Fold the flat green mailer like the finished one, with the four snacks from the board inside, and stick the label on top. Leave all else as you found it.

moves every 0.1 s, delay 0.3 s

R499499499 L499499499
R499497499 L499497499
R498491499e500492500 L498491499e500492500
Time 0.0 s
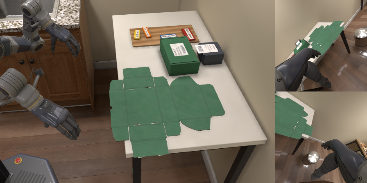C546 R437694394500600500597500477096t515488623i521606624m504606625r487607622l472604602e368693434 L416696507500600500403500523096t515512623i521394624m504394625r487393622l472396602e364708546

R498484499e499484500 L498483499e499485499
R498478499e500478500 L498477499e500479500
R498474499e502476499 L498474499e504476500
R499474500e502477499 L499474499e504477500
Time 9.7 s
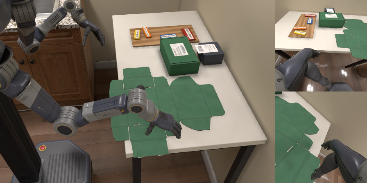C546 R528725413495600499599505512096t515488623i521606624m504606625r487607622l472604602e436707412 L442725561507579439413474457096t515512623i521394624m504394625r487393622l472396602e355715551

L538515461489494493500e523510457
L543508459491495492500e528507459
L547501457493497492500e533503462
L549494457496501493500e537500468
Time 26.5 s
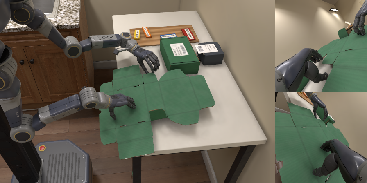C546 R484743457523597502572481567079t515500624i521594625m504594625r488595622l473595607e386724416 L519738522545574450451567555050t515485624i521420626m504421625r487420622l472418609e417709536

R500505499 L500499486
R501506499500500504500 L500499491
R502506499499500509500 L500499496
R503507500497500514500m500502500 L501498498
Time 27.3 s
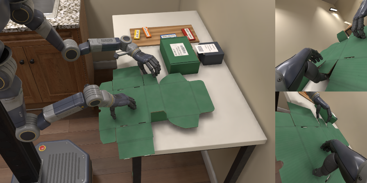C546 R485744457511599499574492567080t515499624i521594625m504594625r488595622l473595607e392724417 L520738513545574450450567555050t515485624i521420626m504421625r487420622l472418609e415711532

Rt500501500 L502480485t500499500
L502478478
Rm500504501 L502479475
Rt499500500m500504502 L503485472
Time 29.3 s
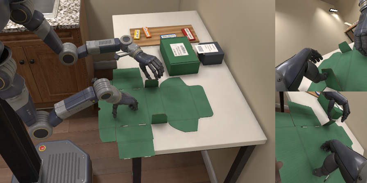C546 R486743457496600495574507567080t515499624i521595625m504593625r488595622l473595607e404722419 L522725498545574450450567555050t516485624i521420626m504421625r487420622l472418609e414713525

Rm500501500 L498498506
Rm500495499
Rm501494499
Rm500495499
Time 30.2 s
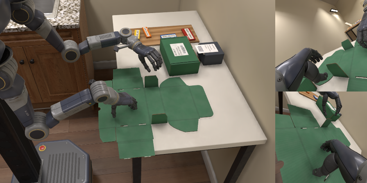C546 R485742457500600500574500567080t515499624i521595625m504595625r488595622l473595607e400723418 L521724510544574450450567555050t515485624i521420626m504421625r487420622l472418609e415712530

hold
R501491499500496500500t500494500i500505500m500506500r500506500l499505498 L485496499t500506500i500494500m500494500r500495500l500494500
R504483498500491500500t500489499i500511499m500512500r500511500l500507496 L469491498500498500500t500515500i500486500m500486500r500486500l500487498
R511487495500481500500r500511500l500507496 L452487496500497500500i500487500m500486500l500488497
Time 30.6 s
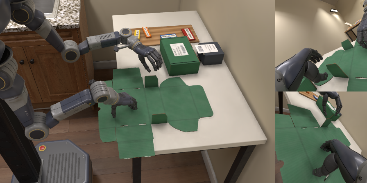C546 R485742456500600500574500567080t515499624i521595625m504594625r488595622l473595607e400723418 L521723509544574450450567555050t515485624i521420626m504421625r487420622l472418609e415712530

R517495493500471500500l500506497 L440486492499497499500
R520499492501466500500 L436494485498498498500m500497500
R520501492501465500500 L436504479496500497500r500499500
R520502492500465500500 L437509476495502496500i500499500
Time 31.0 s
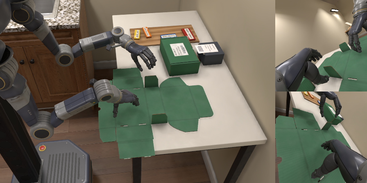C546 R488737456500600500563500578096t515489623i521605624m504605626r487605622l473599605e407721418 L509720509546574451449567554074t515497624i521408626m504409625r487408622l472406607e404718527

R518505493500467499500 L437510475495502495500
R512515495500476499500 L437510475495502495500
R505525497500488500500 L439512475495502496500
R501523499500496500500 L449522471494502495500
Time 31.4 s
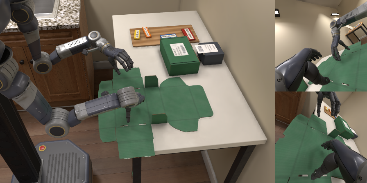C546 R497738452499600500515500599096t515488623i521606624m504606625r487607622l472604603e427713416 L481720500550570449451572550080t515500624i521406626m504406625r487406622l473408608e375724521

R500516500 L462533467494501495500
R499516500498500500500m500500501 L482544466494500495500
L501547467494500495500
L521533475
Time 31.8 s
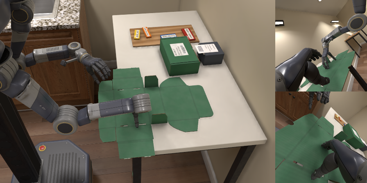C546 R501744451500600502491498600096t515488623i521606624m504607624r487607622l472604602e434708414 L456726488554561442458579545080t515500624i521406626m504406625r487405622l473408608e346718515

Rm499500502 L532512484
L522490492
L508475496502501502500
L508471495505500505500
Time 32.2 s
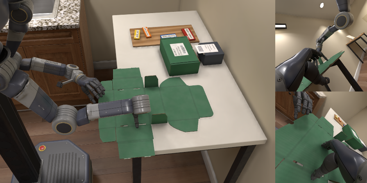C546 R501744451502600503491497600096t516487623i521606624m505606624r487607622l472604602e434708414 L454743474558553438464585539080t515500624i521406626m504406625r487405622l473408608e345718515

Rm497500502 L515471493508500508500t500499501
Rm498500503 L522473493511500510500t499498501
Rm498501503 L528477495513499511500t498496501
L532482498512498510500t497493501
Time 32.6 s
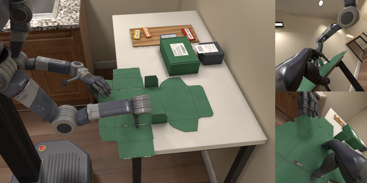C546 R501744451502600503491497600096t516487623i521606624m505606624r487607622l472604602e434708414 L461736471555558440461582542082t516502624i521406626m504406625r487405622l473408608e350720517

R498516500t499502501m497501502 L535486502509496508500t497491502
L535492505505494504500t497491502
L534497507501493501500t497491501
L532502510499493499500t496490501
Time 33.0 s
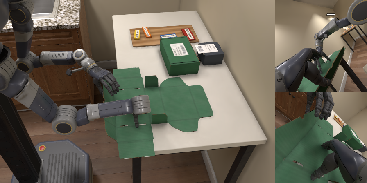C546 R501744451502600504491496600096t515487623i521606624m505606626r487607622l472604602e434708414 L470726469545575452449566554086t516506624i521406626m504406625r487405622l473408608e363723521

L529505513499493498500
Rt499501500m499501501 L523509512499495497500t495490501
L517513510499496497500t494491500
Rt498501500 L511513506t493493500
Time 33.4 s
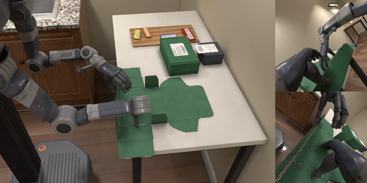C546 R501744451502600504491496600096t515488623i521606624m503607626r487607622l472604602e433708414 L483724472547578458441562551083t517503624i521406626m504406625r487405622l473408608e375724522

Rm501500501 L506511504t492496499
hold
Rm502500501 L505508502t491499500
Lt490501500
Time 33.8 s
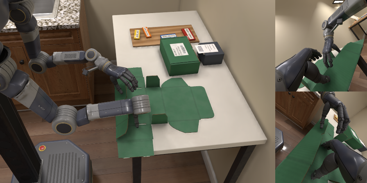C546 R501744451502600503491497600096t515488623i521606624m502607626r487607622l472604602e433708414 L490727475551576460440565546077t518497625i521406626m504406625r487405622l473408608e376724522

Rm503499501 Lt490502500
Rt499500500 L505506502t489503499
Rt499501500m503499501 L503500504500501499500t489504499
Rm503499501 L499494507500502498500t488505498
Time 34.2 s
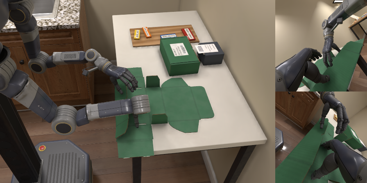C546 R501744451502600503492497600096t515488623i521606624m502607625r487607622l472604602e433708414 L490728476551576460439565546075t518495625i521406626m504406625r487405622l473408608e376724522

L488490509500502499500t489505498
Rt498502500m503498501 L475489509501502501500
Rt497503500m502498502 L468495510502501501500t498503499
Rt497504501 L467502512t501502500
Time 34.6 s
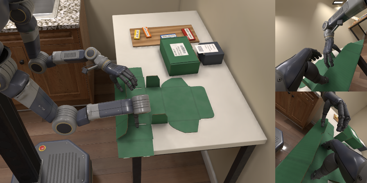C546 R502744451502600503492497600096t516488623i521606624m504607625r487607622l472604602e433708414 L488726477551576459440565547078t510499624i521406626m504406625r487405622l473407608e376724522

Rt497505501 L469508516500499500500t503501500
Rt497506501 L473512520499498499500t505500501
Rt496505501 L483511522499498499500t506499501
L493509525499497499500t505499501
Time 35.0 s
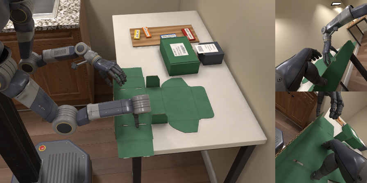C546 R502744451502600503492498600096t517487622i521606624m504607625r487607622l472604602e434708414 L474724482550577460440564548082t508502623i521406626m504406625r487405622l473407608e364723521

Rm502496502 L498510534499495499500t503499500
Rm502496503 L501512541499495499500
Rt496504500 L512506534499503500500
Rm502496503 L525498522500513500500
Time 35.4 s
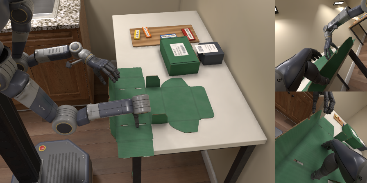C546 R502744451502600503492498600096t516488623i521606624m504608625r487607622l472604602e434708414 L468728493554575461439566544081t514501624i521406626m504406625r487405622l473407608e353720517

Rt496504500m502495502 L534495508500520500500
Rt496505501 L536496496500524501500
Rt495504501m502494502 L531496486500525501500
L525497477500526500500
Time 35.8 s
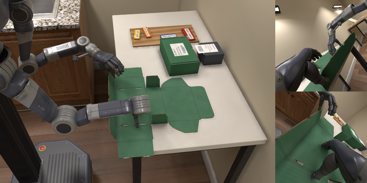C546 R501744451502600503492497600096t516488622i521606624m504608625r487607622l472604602e433708414 L474729505550574455445567549081t515501624i521406626m504406625r487405622l473407608e363723517

L517499470500526500500t499498501
Rt495506501 L509501467500525500500
L501503466500523500500t499498501
Rt494506500 L494504467500520500500t499498500
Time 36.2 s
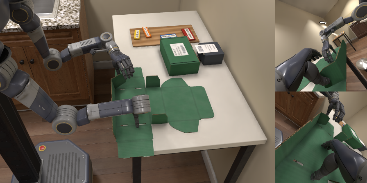C546 R502744451502600503492497600096t516487622i521606624m504607625r487607622l472604602e433709414 L486728497529574439468567567082t516502624i521406626m504406625r487405622l473407608e392722525

L488505473500515500500
Rt494505500m502494502 L485505479500511500500
Rt492505500 L483506483500509500500
L484507486500507500500
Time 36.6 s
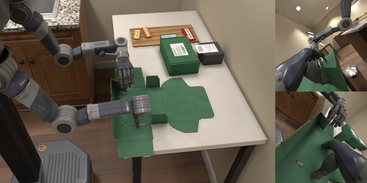C546 R502744451502600503492497600096t516488622i521606624m504608625r487607622l472604602e433709414 L484729483507574433492567574080t514501625i521406626m504406625r487405622l473407608e407716527

Rt493505500m501493502 L487505490500505500500t501499500
L492503494
Rm501492503 L504499503500497500500
L515495513500491500500e500500506
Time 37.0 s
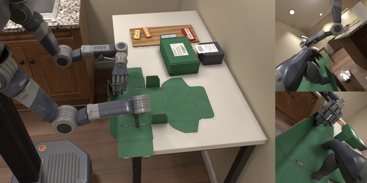C546 R502744451502600503493497600096t515488622i521606624m504608625r487607622l472604602e433709414 L477731475499574433501567574080t514500624i521406626m504406625r487405622l473407608e407716525

Rt495505501 L524490526499484500500t502500500
L525489537499477501500
L514490545500472501500t501501500
L502492545500472500500
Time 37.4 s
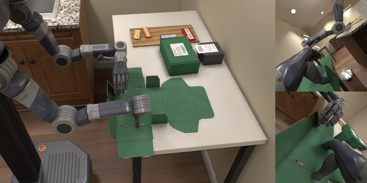C546 R501744451502600503492497600096t515488622i521606624m504608625r487607622l472604602e433709414 L480730479505574433495567574079t514499624i521406626m504406625r487405622l473407608e406717526

Rm502492502 L498495528500483499500t499501500
Rm502492502 L500499509500494500500
Rt496505500
hold
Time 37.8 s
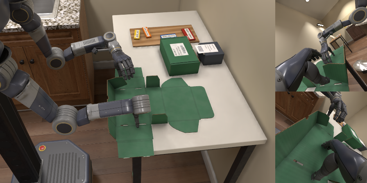C546 R501744451502600503492497600096t514488622i521606624m504607625r487607622l472604602e433709414 L486725497530574440467567566080t516500624i521406626m504406625r487405622l473407608e396721527

hold
Rt496505501
hold
Rt497505501 L501501499
Rm502491503
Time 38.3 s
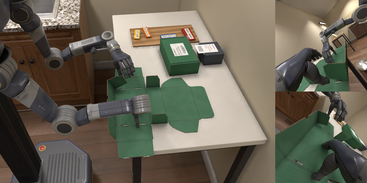C546 R502744451502600503492497600096t515488622i521606624m504607625r487607622l472604602e433709414 L486725498531574440466567566080t515501624i521406626m504406625r487405622l473407608e394721526

L501500500
L501500500
hold
Rm501491503
hold
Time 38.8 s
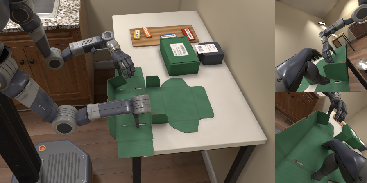C546 R502744451502600503492497600096t515488622i521606624m504607625r487607622l472604602e433708414 L486726498530574440466567566080t515501624i521406626m504406625r487405622l473407608e394721526

hold
hold
Rm501490503
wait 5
Rt497505501
hold
hold
hold
hold
Rm501490502
hold
hold
hold
R496516499
hold
hold
Rm502490503
L499500502500499500500
L494500510500493500500
L488501519500486499500
L481503527499477499500
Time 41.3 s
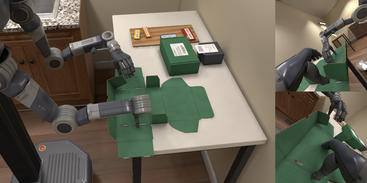C546 R502744451502600503492497600096t515487622i521606624m504606625r487607622l472604602e434708414 L486726498531574440466567566080t515501624i521406626m504406625r487405622l473407608e394721526

L475507530498471498500
L473516522496468496500
L476526511496469495500
L485537504498475497500
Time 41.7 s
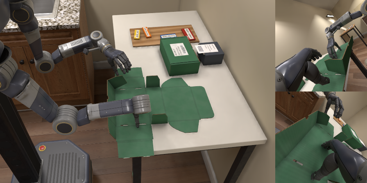C546 R502744451502600503492497600096t516488622i521606624m504607625r487607622l472604602e433708414 L480726508547573450450568554080t515501624i521406626m504406625r487405622l473407608e381724523

Rm501490502 L497543502499481499500
L512534500500488500500
L521520499
L521508499501498500500
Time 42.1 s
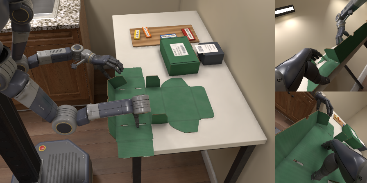C546 R501744451502600503492497600096t515488622i521606624m504607625r487607622l472604602e434708414 L472739514567568471437573526080t515501624i521406626m504406625r487405622l473407608e352720514

Rm502489503 L516502499
L508496499500500500500
L502490500500501500500
L501481500500504500500
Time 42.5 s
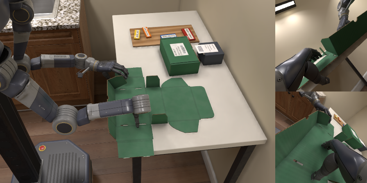C546 R502744451502600503492497600096t515487622i521606624m504607625r487607622l472604602e434708414 L480746514570568477436573522080t515501624i521406626m504406625r487405622l473407608e355721514

L501475500500508500500
L501471497500512501500
L501469493500514501500
L502470487501516501500
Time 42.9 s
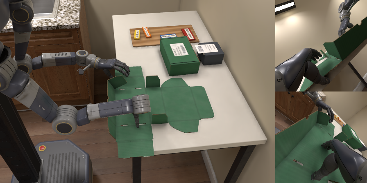C546 R502744451502600503492497600096t515488622i521606624m504607625r487607622l472604602e434708414 L481740513569568474437573524081t515501624i521406626m504406625r487405622l473407608e356721515

L503472483501517502500
L505474480501517503500t500497501
Rm501489503 L505477476502517503500t500496501
L505483471503515503500
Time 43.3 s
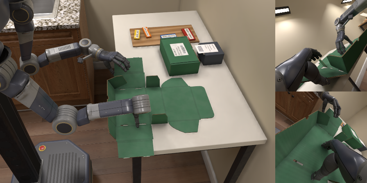C546 R502744451502600503492497600096t515488622i521606624m504607625r487607622l472604602e433708414 L481727509560569460443572539083t515503624i521406626m504406625r487405622l473407608e364723518

L505489470502512502500t500495500
L504493475501509502500t500495500
L503496484501506501500t501495500
L499499500501502500500t501495501i500501500m500501500r500505500l500503501
